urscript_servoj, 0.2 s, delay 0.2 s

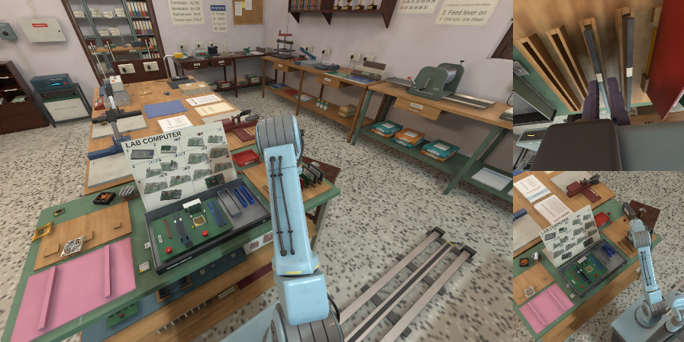R joints 22 46 -21 90 6 55 -65, 527 -327 45, 0 0 -100, -1 -100 0, 13. Torso joints 445. Base. Camera 13 139 665, 67 -41 -62, -52 -85 0
servoj([0.3783, 0.8108, -0.3684, 1.5736, 0.1073, 0.9607, -1.1311])
rq_move(209)
set_torso([0.445])
set_base([0.000, 0.000, 0.0000])

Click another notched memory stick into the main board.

servoj([0.3817, 0.8144, -0.3662, 1.5746, 0.1103, 0.9536, -1.1327])
